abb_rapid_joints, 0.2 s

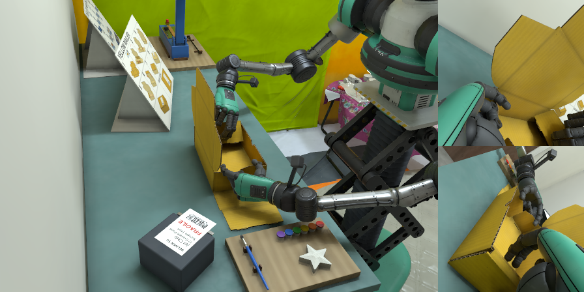R joints 29 22 -19 89 67 -72 -79, 540 -99 49, 37 16 -92, -2 99 17, 44, tips 15 13 124, 23 74 125, 7 72 124, -10 41 63, -21 40 57. L joints 27 35 -35 76 132 -38 -13, 550 96 67, -7 -98 -17, -100 7 0, 48, tips 19 -4 124, 15 -90 124, 6 -44 74, -10 -41 66, -21 -39 59. Torso joints 284. Base. Camera 866 864 689, -26 -79 -56, -96 29 4
T_ROB_R: MoveAbsJ [29.4,21.9,-19.0,89.5,67.3,-72.5,-79.0], vmax, fine, tool0;
T_ROB_R: g_MoveTo 44.3;
T_ROB_R: Set_thumb [15.5,13.4,124.3];
T_ROB_R: Set_index [23.4,73.6,124.8];
T_ROB_R: Set_middle [6.5,71.8,124.2];
T_ROB_R: Set_ring [-9.7,40.9,62.7];
T_ROB_R: Set_little [-21.0,39.8,56.5];
T_ROB_L: MoveAbsJ [27.0,35.3,-34.5,75.5,132.1,-38.0,-12.7], vmax, fine, tool0;
T_ROB_L: g_MoveTo 47.9;
T_ROB_L: Set_thumb [19.3,-4.0,123.7];
T_ROB_L: Set_index [15.0,-90.0,124.3];
T_ROB_L: Set_middle [6.5,-43.8,74.3];
T_ROB_L: Set_ring [-9.8,-40.5,66.1];
T_ROB_L: Set_little [-21.0,-38.8,59.4];
Set_torso [283.6];
Set_base [0.0,0.0,0.0];

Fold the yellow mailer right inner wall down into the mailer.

T_ROB_R: MoveAbsJ [29.9,22.6,-21.8,92.2,60.5,-72.3,-73.2], vmax, fine, tool0;
T_ROB_R: g_MoveTo 34.7;
T_ROB_R: Set_thumb [15.5,18.5,124.2];
T_ROB_R: Set_index [23.3,67.4,124.8];
T_ROB_R: Set_middle [6.5,66.7,124.2];
T_ROB_R: Set_ring [-9.8,41.1,62.7];
T_ROB_R: Set_little [-20.7,39.8,56.3];
T_ROB_L: MoveAbsJ [26.7,34.9,-34.4,74.7,132.2,-38.2,-13.2], vmax, fine, tool0;
T_ROB_L: g_MoveTo 50.3;
T_ROB_L: Set_thumb [11.6,-2.4,123.7];
T_ROB_L: Set_index [12.8,-89.2,123.7];
T_ROB_L: Set_middle [6.6,-44.0,74.3];
T_ROB_L: Set_ring [-9.9,-40.3,66.3];
T_ROB_L: Set_little [-21.6,-38.7,59.4];
